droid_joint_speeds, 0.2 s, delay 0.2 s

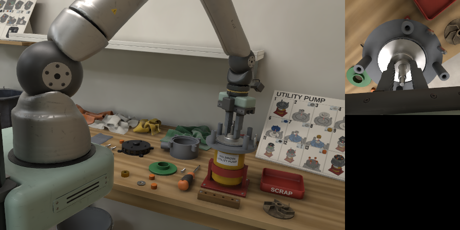R joints 27 38 4 100 -4 42 3, 525 -213 178, 0 0 -100, -41 -91 0, 27. Torso joints 581. Base. Camera -325 -480 448, 84 48 -25, 51 -86 7

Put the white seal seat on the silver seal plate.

[0.00, 0.00, 0.00, 0.00, 0.00, 0.00, 0.00, 0.67, 0.000, 0.000, 0.000, 0.00]
